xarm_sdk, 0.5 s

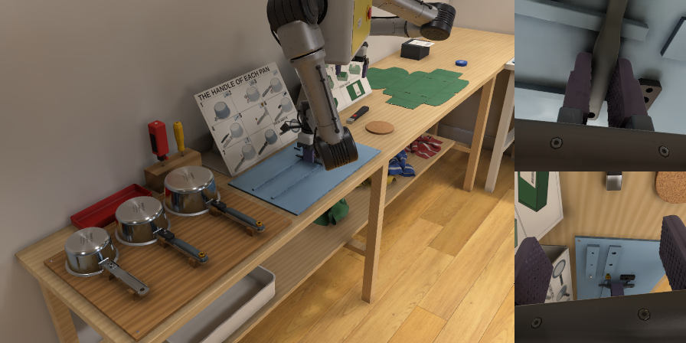R 29 -464 182, 1 14 -99, -100 6 0, 94. L 69 -46 19, 0 0 -100, -29 -96 0, 18. Base. Camera -350 1415 865, 34 -79 -51, -93 -37 -4
right.set_servo_cartesian([28.8, -464.3, 182.3, -179.9, 7.9, -93.3])
right.set_gripper_position(850)
left.set_servo_cartesian([69.1, -46.4, 18.6, 180.0, -0.2, -17.0])
left.set_gripper_position(160)
base.move(0.0, 0.0, 0.0)

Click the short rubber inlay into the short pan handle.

left.set_servo_cartesian([70.6, -43.4, 40.2, 180.0, -0.2, -17.0])
left.set_gripper_position(127)
